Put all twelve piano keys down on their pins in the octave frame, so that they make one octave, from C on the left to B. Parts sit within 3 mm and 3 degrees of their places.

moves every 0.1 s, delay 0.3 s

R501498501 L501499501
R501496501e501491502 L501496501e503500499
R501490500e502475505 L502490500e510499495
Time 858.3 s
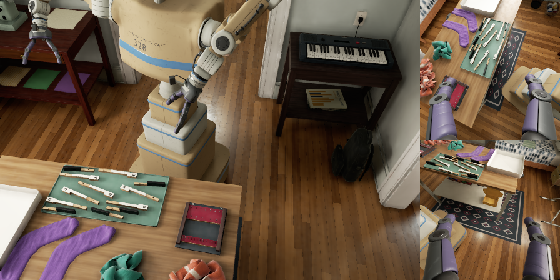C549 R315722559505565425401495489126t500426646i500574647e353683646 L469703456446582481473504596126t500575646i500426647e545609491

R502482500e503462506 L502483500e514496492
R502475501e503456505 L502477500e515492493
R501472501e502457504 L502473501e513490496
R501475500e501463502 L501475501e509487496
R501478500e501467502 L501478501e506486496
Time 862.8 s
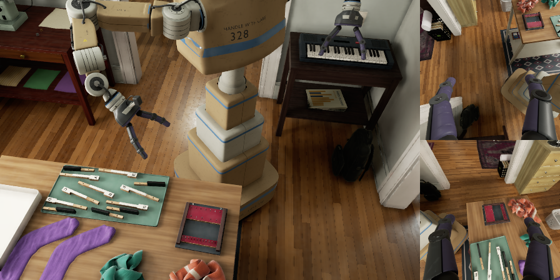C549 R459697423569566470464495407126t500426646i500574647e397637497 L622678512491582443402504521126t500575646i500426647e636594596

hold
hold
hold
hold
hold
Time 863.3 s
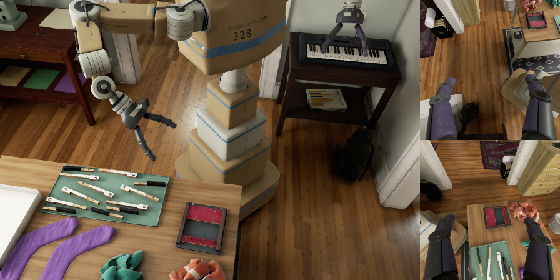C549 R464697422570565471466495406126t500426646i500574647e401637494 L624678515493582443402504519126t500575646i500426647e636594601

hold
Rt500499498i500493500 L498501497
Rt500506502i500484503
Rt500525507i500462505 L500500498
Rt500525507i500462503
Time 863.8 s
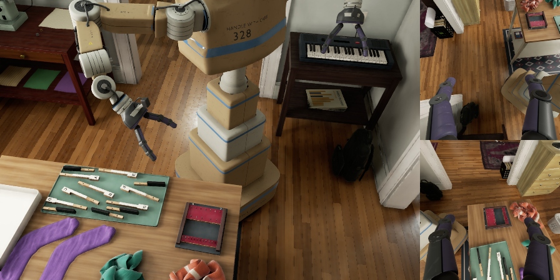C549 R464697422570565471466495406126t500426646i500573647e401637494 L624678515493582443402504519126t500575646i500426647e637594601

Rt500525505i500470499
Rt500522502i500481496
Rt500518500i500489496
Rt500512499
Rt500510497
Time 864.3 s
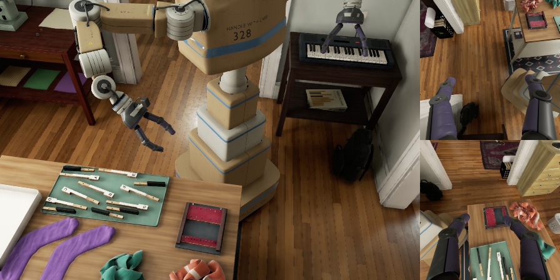C549 R464697422570565471466495406058t500455653i500529650e401637494 L624678515493582443402504519126t500575646i500426647e637594601

Rt500510496
Rt500510496
Rt500509495
hold
hold
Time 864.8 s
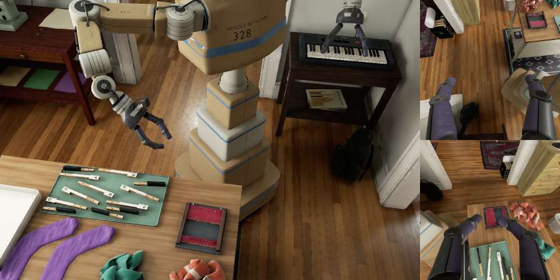C549 R464697422570565471466495406028t500477650i500521647e401637494 L624678515493582443402504519126t500575646i500426647e637594601

R499502497
R499502496
hold
hold
hold
R499502498
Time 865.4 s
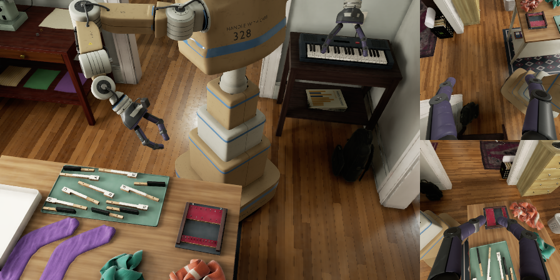C549 R464697422570565471466495406020t500485646i500521647e401637493 L624678515493582443402504519126t500575646i500426647e637594601

R498503496500500501500
R497505492498500504500
R494507487497501507500
R492509482496501510500e502490495
R489511476494501513500e503487491
R488513471492500516500e504487487
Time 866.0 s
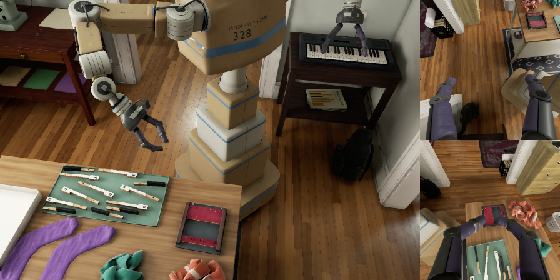C549 R463698420567568470466492406020t500485646i500521647e402637492 L624678515493582443402504519126t500575646i500426647e637594601

R486514467491500518500e505489484
R486516463490500520500e507490479
R486518461489500522500e509492476
R487520459488500524500e511495473
R489521459488499524500e512500472
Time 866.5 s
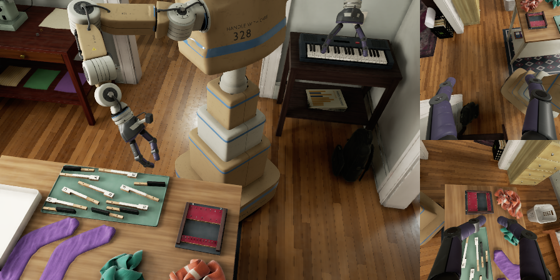C549 R456704406548578460470472409020t500485646i500521647e404632483 L624678515493582443402504519126t500575646i500426647e637594601

R490523460487499525500e514505470
R490527463487500525500e515512470
R489530469488501526500e516518471
R487533476489502526500e515525475
R483536486490504526500e513532481
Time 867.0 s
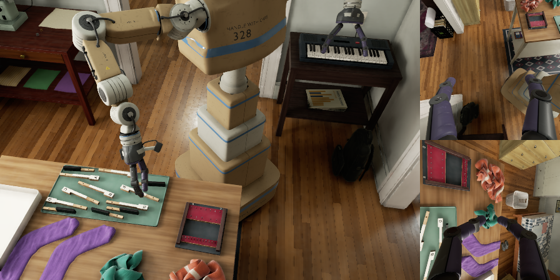C549 R450715386514581443491444418020t500485646i500521647e411633466 L624678515493582443402504519126t500575646i500426647e636594601

R477538496491507526500e512536487
R469539508494509527500e511542494
R461539520495514527500e507548502
R454536529492523522500e505554513
R453526528483537510500e506558521
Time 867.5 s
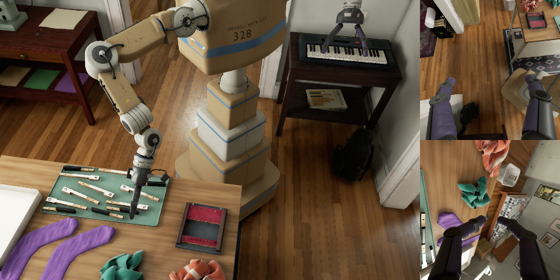C549 R440732378474567431515432428020t500485646i500521647e419649453 L624678515493582443402504519126t500575646i500426647e636594601

R455515522472552491500e508556526
R462508513461559476500e511549525 L500501497
R467506508454560470500e514540520
R472507508453557471500e515530514
R473509512453556473500e516524511
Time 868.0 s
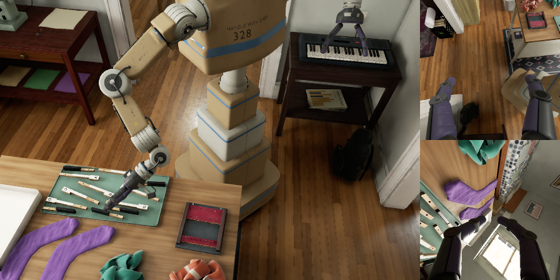C549 R416744391427546450481416450020t500485646i500521647e423677460 L624678515493582443402504519126t500575646i500426647e636594601

R473511518457554477500e514520510
R473514526461553480500e512517511
R475515533466551484500e509514511
R477514537472548488500e506510510
R479512538477545490500e502508510
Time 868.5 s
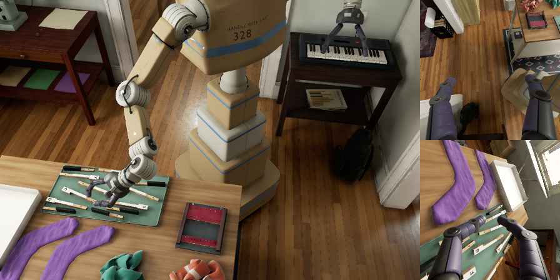C549 R401749401422562490446442561020t500485646i500521647e433694467 L624678515493582443402504519126t500575646i500426647e636594601

R482509535481539491500e498505510
R485505528485532493500e495502510
R486503523487526495500e493500510
R487501517490521496500e492499509
R489501513493516497500e491499509
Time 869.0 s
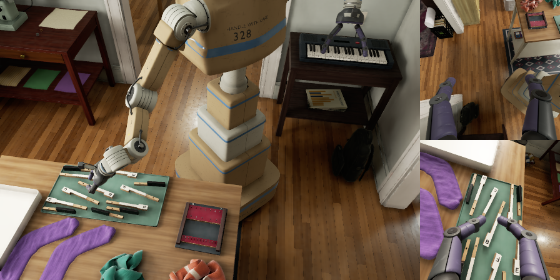C549 R391755423441580515505486599020t500485646i500521647e438701471 L624678515493582443402504519126t500575646i500426647e636594601

R492500508495511498500e491498509
R494501505496508498500e492499509
R495502501e493499507
hold
hold
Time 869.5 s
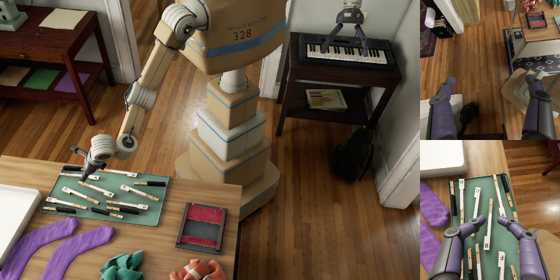C549 R387755432453586518535499594020t500485646i500521647e438701473 L624678515493582443402504519126t500575646i500426647e636594601

R498502498
hold
R498503497t500497500i500496500
R497506497
R497511498500501500500i500497500
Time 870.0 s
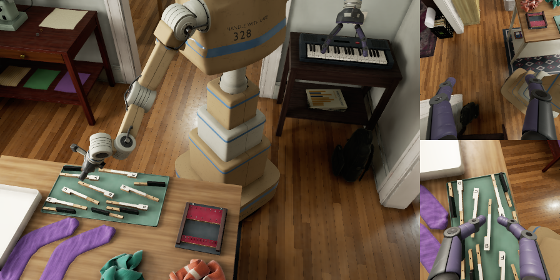C549 R387755433453587518536500593020t500485646i500521647e438701473 L624678515493582443402504519126t500575646i500426647e636594601

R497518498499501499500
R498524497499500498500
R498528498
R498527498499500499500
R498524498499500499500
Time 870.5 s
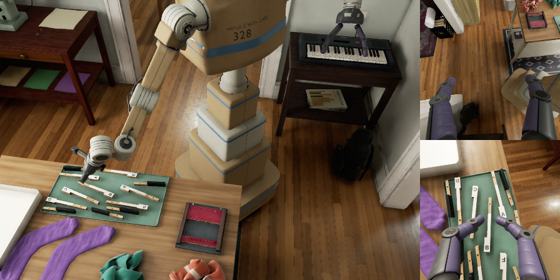C549 R387760433455588518537500593020t500482646i500518647e441703472 L624678515493582443402504519126t500575646i500426647e636594601

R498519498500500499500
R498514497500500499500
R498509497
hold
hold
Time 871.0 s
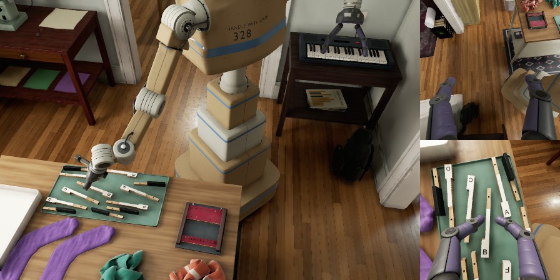C549 R387771433458589517537500593020t500482646i500518647e447704469 L624678515493582443402504519126t500575646i500426647e636594601

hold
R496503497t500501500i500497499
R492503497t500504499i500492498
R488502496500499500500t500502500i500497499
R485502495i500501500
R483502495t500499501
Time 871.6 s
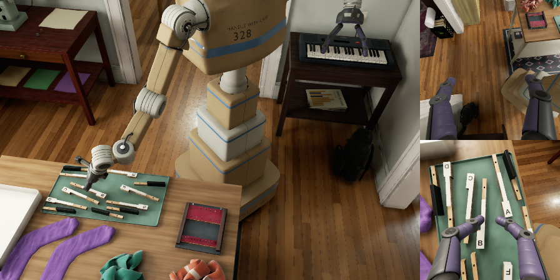C549 R386772433458589517537500593019t500482646i500517647e447704468 L624678515493582443402504519126t500575646i500426647e636594601

R485502495
R489502496
R493503496i500501501
hold
R497503497
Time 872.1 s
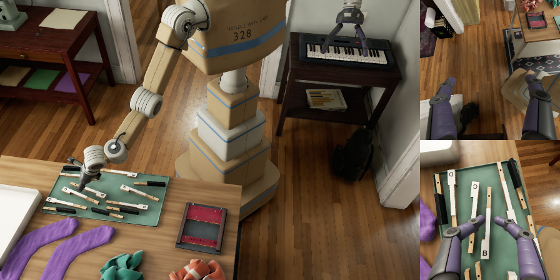C549 R380772432458589516536500593016t500483646i500515646e444700465 L624678515493582443402504519126t500575646i500426647e636594601

hold
hold
R498505497
R498508497
R497511497
R497514497
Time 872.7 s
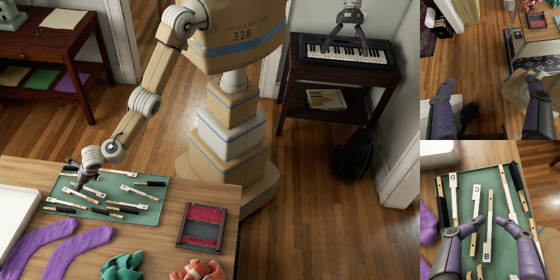C549 R379772431458589516536500593017t500483646i500517647e443699464 L624678515493582443402504519126t500575646i500426647e636594601

R498515496
R498515496
R498513496
R497511496
R498509495
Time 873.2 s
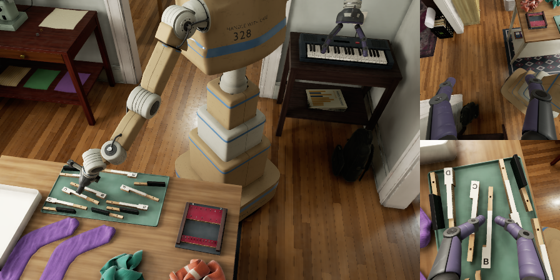C549 R379777432458589516536500593017t500483646i500516647e443698462 L624678515493582443402504519126t500575646i500426647e636594601

hold
R497505495
hold
hold
hold
Rt500506500i500494500
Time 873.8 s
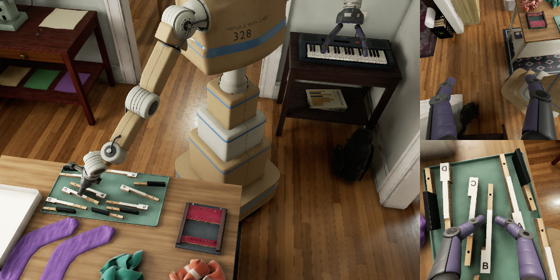C549 R379780432458589516536500593017t500483646i500516647e442696461 L624678515493582443402504519126t500575646i500426647e636594601

hold
Rt500506500i500494500
Rt500506500i500494500
Rt500506497i500491496
Rt500515492i500477488
Rt500523486i500465477
Rt500525485i500464476
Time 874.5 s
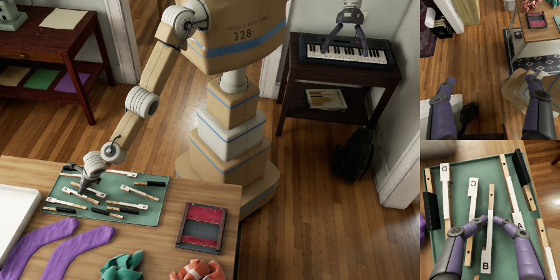C549 R379780432458589516536500593006t500489647i500512648e442696461 L624678515493582443402504519126t500575646i500426647e636594601

R497502495t500525485i500463475
R497498495
R499491495500499501500
R501484495500498501500
R509480493500494500500e510522528
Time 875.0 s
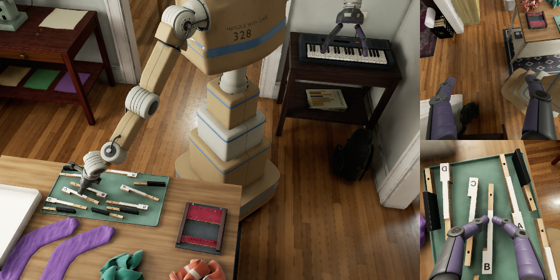C549 R379779432458589516536500593003t500491645i500510646e442696461 L624678515493582443402504519126t500575646i500426647e636594601

R518481488499489499500e511524532
R527486484498485499500e512523533
R531491482498482500500
R535495481498480500500
R535498481498480499500
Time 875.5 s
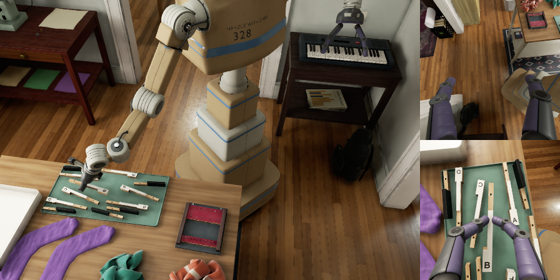C549 R383770429456589511527502596003t500491645i500510646e446704469 L624678515493582443402504519126t500575646i500426647e636594601

R535499481499480499500
R535499481499480500500
R536500482499481500500
R537501482500481500500
R537501483500480500500
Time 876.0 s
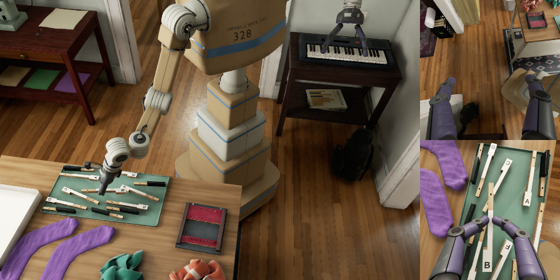C549 R401766420456590492493505600003t500491645i500510646e453711479 L624678515493582443402504519126t500575646i500426647e636594601

R537501482500480500500
R538502483500480500500e504504514
R538502483501480500500e503503512
R539502484501480500500e504502510
R539502484500481501500
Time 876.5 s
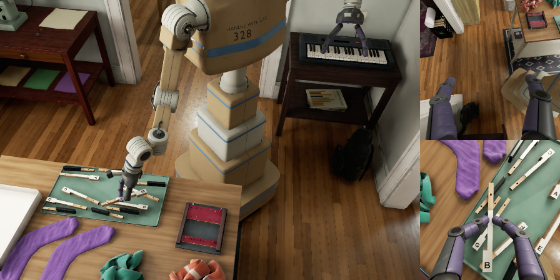C549 R422765411462589476458506590003t500491645i500510646e459714484 L624678515493582443402504519126t500575646i500426647e636594601

R540503484500480501500
R539503485501480501500
R540502485501480501500
R539503486501481501500
R537503487501481501500
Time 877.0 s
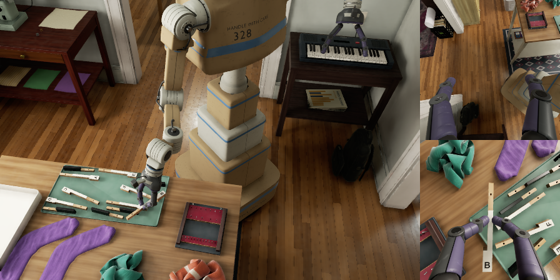C549 R444765403471589465428504570003t500491645i500510646e463715486 L624678515493582443402504519126t500575646i500426647e636593600

R533503488501483501500
R531504489501485501500
R527505491501486501500
R524504492501488500500
R519505493501490500500
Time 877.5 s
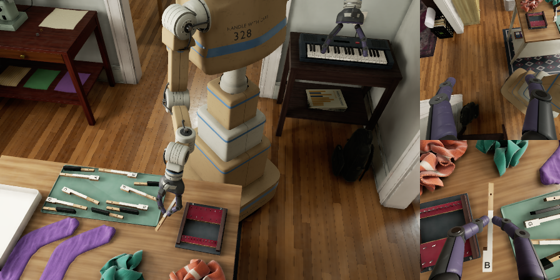C549 R465765397482589459409500541003t500491645i500510646e469715485 L624678515493582443402504519126t500575646i500426647e636593601

R515506494500492500500
R512507495500494500500
R508508496500496500500
R503508497
R499506497500499500500
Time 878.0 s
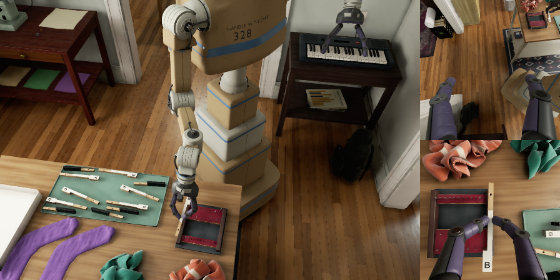C549 R477767394489590457402499522003t500491645i500510646e473715483 L624678515493582443402504519126t500575646i500426647e636593601

hold
hold
hold
R499502497501501500500
R498503496502501501500
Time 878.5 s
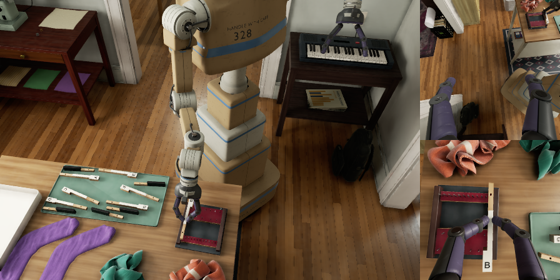C549 R480770393491590457402499518003t500491645i500510646e475715483 L624678515493582443402504519126t500575646i500426647e636593601

R498504495502501501500
R498505496501501501500
R498506497
R499506498
R499507499t500524487e494502504
R499507498
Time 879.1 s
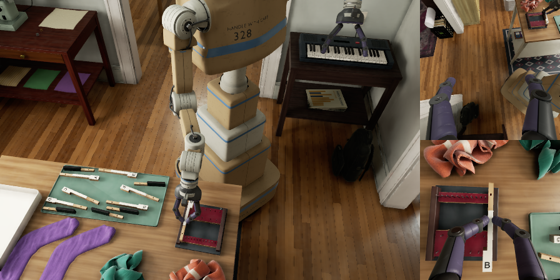C549 R479771392490590459402497519003t500491645i500510646e475714480 L624678515493582443402504519126t500575646i500426647e636593601

R499508498
R499508498501500500500
R499508498
R499507497501501500500
hold
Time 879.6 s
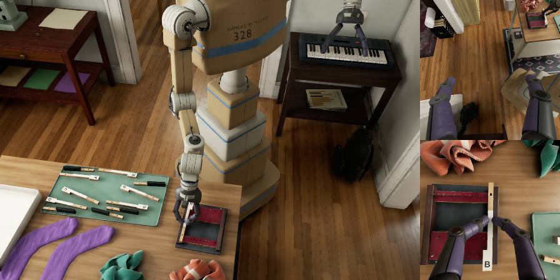C549 R479773392489590458402497519003t500491646i500510646e474714480 L624678515493582443402504519126t500575646i500426647e636594601

R499502498501500500500
hold
hold
hold
hold
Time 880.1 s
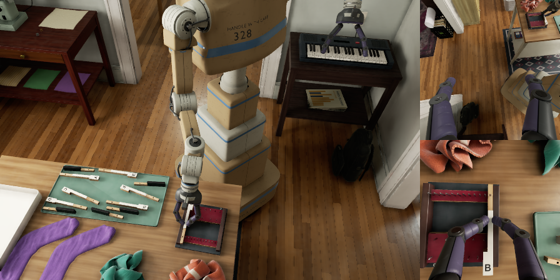C549 R479775392489591460402497520003t500491646i500510646e475714479 L624678515493582443402504519126t500575646i500426647e636593601

R498503498
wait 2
R499499499495501501500
R500496499492501501500
R500498499494501501500
R499503498
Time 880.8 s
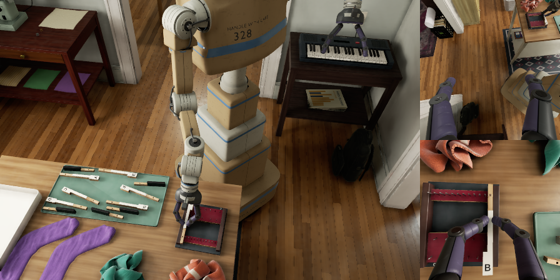C549 R479775392489591460402497519003t500491646i500510646e475714479 L624678515493582443402504519126t500575646i500426647e636593601

R499507497
R499507497
R499505498
hold
hold
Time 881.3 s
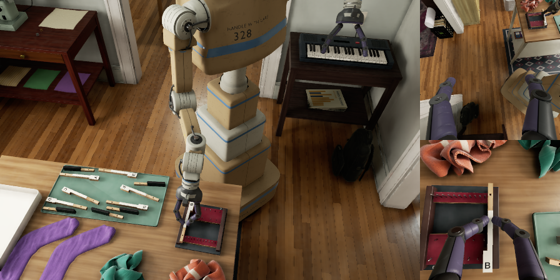C549 R479775392488588453402497521003t500491646i500510646e474715483 L624678515493582443402504519126t500575646i500426647e636593601

R499503498t500513494i500479490
R499504498t500501500i500499500
Rt500498500i500502500
Rt500497499i500504500
R498503498t500494499i500508500
R498501498t500494500i500509501
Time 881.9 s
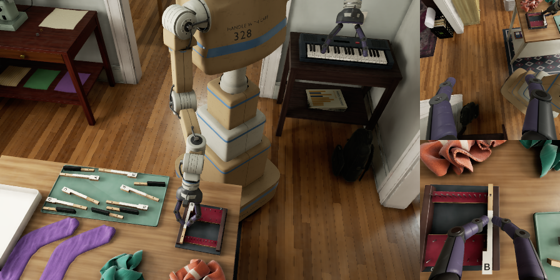C549 R479775392488588453402497521004t500489646i500510646e474715483 L624678515493582443402504519126t500575646i500426647e636593601

R499498498i500509501
R499493498
R495485499500501500500i500501500
R489479501500503499500i500498500
R476479505500508498500
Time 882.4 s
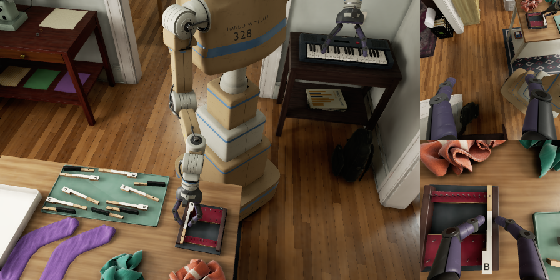C549 R479775392488588453402497521020t500482646i500518646e474715483 L624678515493582443402504519126t500575646i500426647e636593601

R463483510499512497500
R453490514499515497500
R448495515499517497500
R445498516498519497500
R446500517498519497500e491502519
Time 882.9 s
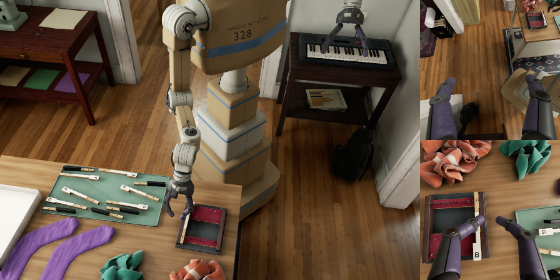C549 R470765395485588454405500531020t500481646i500518646e470716486 L624678515493582443402504519126t500575646i500426647e636593601

R446501518498518498500e491501517
R446503520499518499500
R445503521499519499500
R447503521499519499500
R448504522500519500500
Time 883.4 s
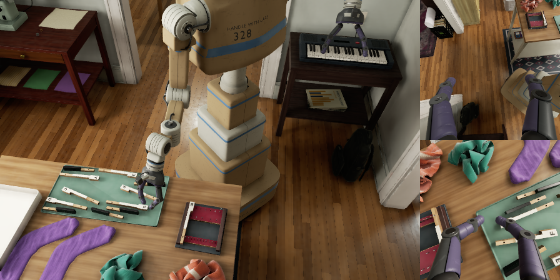C549 R443763405477587457420508559020t500481646i500518646e469717493 L624678515493582443402504519126t500575646i500426647e636594601

R448505524500519500500
R449505524500519501500
R450505525501520501500e483499507
R451505526502520501500
R453505525502520501500
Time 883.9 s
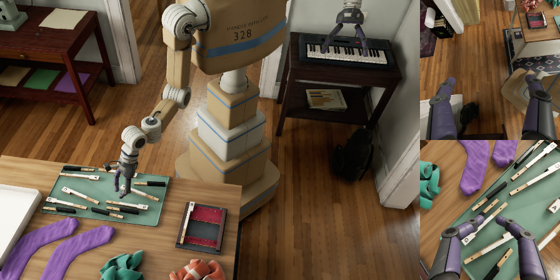C549 R415764418466588466445511583020t500481646i500518646e467717493 L624678515493582443402504519126t500575646i500426647e636594601

R454506525503520502500
R457506524504519502500
R460506523504518502500
R465506520504516502500
R470507518504514501500
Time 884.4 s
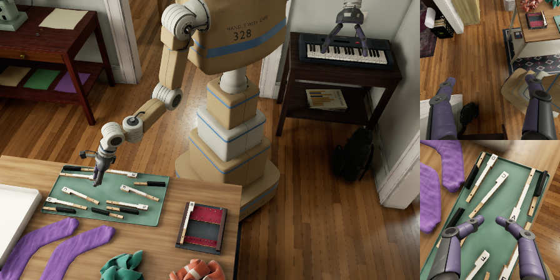C549 R389766433455588482478508597020t500481646i500518646e457715491 L624678515493582443402504519126t500575646i500426647e636594601

R475508514503512501500
R481510510503510501500e489496501
R486511507503507501500e493497502
R492510503
R497509500500501500500
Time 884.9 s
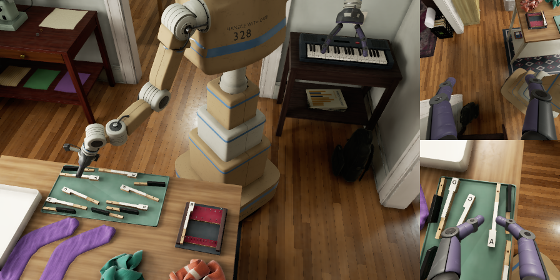C549 R372768444451587501505502600020t500481646i500518646e447710485 L624678515493582443402504519126t500575646i500426647e636594601

hold
hold
hold
R499505498t500503499i500497499
R499508498t500506498i500492497
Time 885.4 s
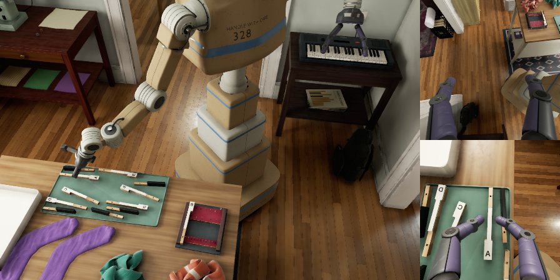C549 R368772447451587506512500599020t500481646i500518646e445709483 L624678515493582443402504519126t500575646i500426647e637594601

R498510498t500502499i500497499
R498512498t500504499i500494499
R499514498t500498501i500503502
R499514498
R499511498
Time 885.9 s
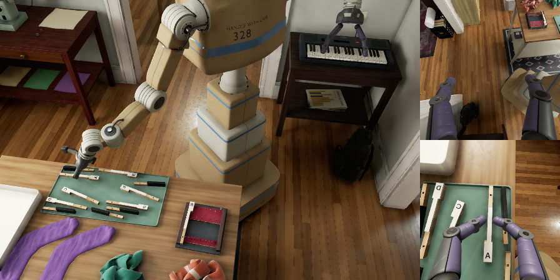C549 R368775447451587506512500599012t500485645i500513645e445709482 L624678515493582443402504519126t500575646i500426647e636594601

R499509498
R499507497
Ri500501500
R498503498
hold
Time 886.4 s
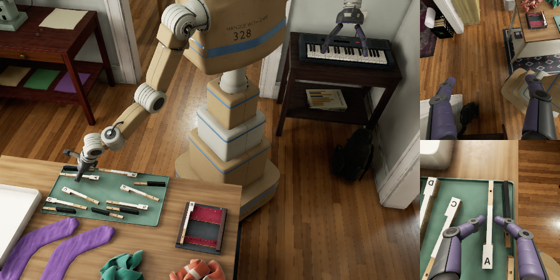C549 R368780447451587506512500599015t500484646i500516646e445708480 L624678515493582443402504519126t500575646i500426647e636594601

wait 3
Rt500504500i500495500
hold
Rt500504500i500495500
Rt500504500i500495500
Rt500504500i500495500
Rt500504498i500492497
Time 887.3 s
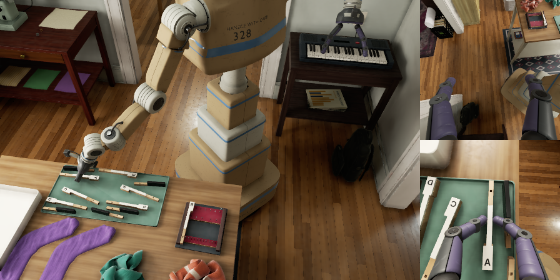C549 R368780447451587505512501599009t500487646i500513647e445708480 L624678515493582443402504519126t500575646i500426647e636594601

Rt500514493i500478488
Rt500522487i500467478
Rt500524486i500465477
R499499497t500525486
R499494497
R501486497501499501500
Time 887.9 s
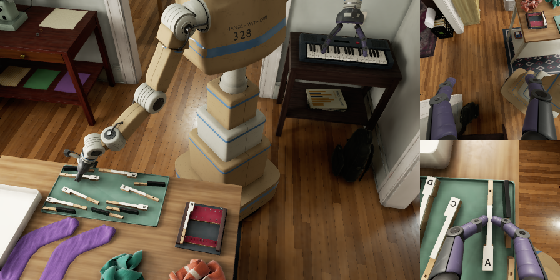C549 R368780447451587506512500599003t500489645i500509646e445708480 L624678515493582443402504519126t500575646i500426647e636594601

R506480494500497500500i500465477
R516480487499493500500
R526483480499488500500e514512525
R537488475499484499500e517512526
R543492472499481499500e519511525
